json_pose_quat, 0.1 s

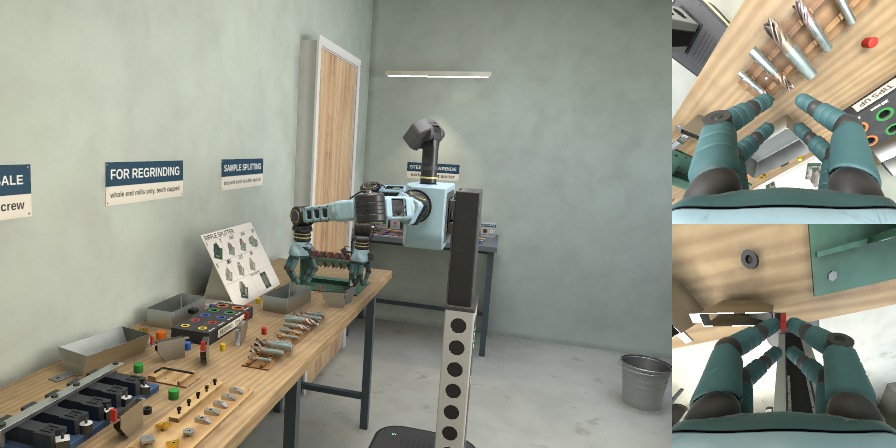R 301 -9 79, 0 0 -100, -19 -98 0, 5, tips 18 -11 131, 19 10 131, -19 10 131, -19 -10 131. L 417 362 156, 0 -1 -100, 70 72 0, 22, tips 19 19 131, 19 -19 131, -19 -19 131, -19 19 131. Base. Camera -247 2139 623, 29 -95 -14, -95 -30 5
{"right": {"position": [0.301, -0.009, 0.079], "rotation": [0.002, 0.995, -0.098, 0.001], "gripper": 0.005, "thumb": [0.018, -0.011, 0.131], "index": [0.019, 0.010, 0.131], "middle": [-0.019, 0.010, 0.131], "ring": [-0.019, -0.010, 0.131]}, "left": {"position": [0.417, 0.362, 0.156], "rotation": [0.003, 0.377, 0.926, -0.003], "gripper": 0.022, "thumb": [0.019, 0.019, 0.131], "index": [0.019, -0.019, 0.131], "middle": [-0.019, -0.019, 0.131], "ring": [-0.019, 0.019, 0.131]}, "base": [0.000, 0.000, 0.000]}

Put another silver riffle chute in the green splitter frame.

{"right": {"gripper": 0.000, "thumb": [0.018, -0.010, 0.131], "index": [0.019, 0.007, 0.131], "middle": [-0.019, 0.005, 0.131], "ring": [-0.019, -0.005, 0.131]}, "left": {"position": [0.423, 0.431, 0.147], "rotation": [0.000, 0.217, 0.976, 0.001]}}
